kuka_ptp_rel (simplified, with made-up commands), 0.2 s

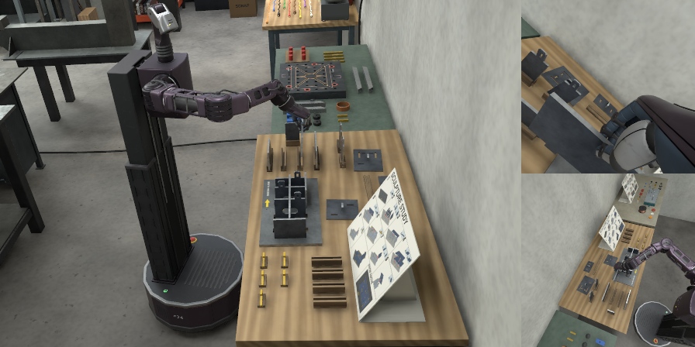R joints 97 28 -101 95 61 -62 65, 585 -28 249, 2 1 -100, 98 20 2, 0, tips 13 33 103, 19 46 105, 5 46 105, -8 34 52, -17 32 46. Torso joints 770. Base. Camera 935 -1778 1246, -24 79 -56, 97 24 -7

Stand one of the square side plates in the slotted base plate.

PTP_REL {A1 -0.77, A2 6.00, A3 0.36, A4 -2.09, A5 2.38, A6 3.58, A7 -8.14}
SET_torso({t1 2.4})
